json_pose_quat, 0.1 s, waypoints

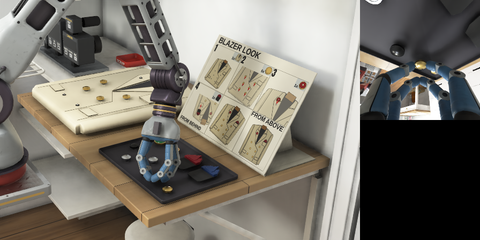R 633 -182 34, -34 -28 -90, 64 -77 0, 19, tips 18 -16 146, 18 19 146, -18 4 146, -18 -6 146. Camera -34 -1248 744, 52 75 -40, 83 -56 3
{"arm": {"position": [0.633, -0.182, 0.034], "rotation": [0.077, 0.916, 0.332, -0.214], "gripper": 0.019, "thumb": [0.018, -0.016, 0.146], "index": [0.018, 0.019, 0.146], "middle": [-0.018, 0.004, 0.146], "ring": [-0.018, -0.006, 0.146]}}

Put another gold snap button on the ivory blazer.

{"arm": {"position": [0.636, -0.160, 0.084], "rotation": [0.076, 0.914, 0.332, -0.219], "gripper": 0.006, "thumb": [0.018, -0.011, 0.144], "index": [0.018, 0.009, 0.143], "middle": [-0.018, -0.004, 0.142], "ring": [-0.018, 0.001, 0.143]}}
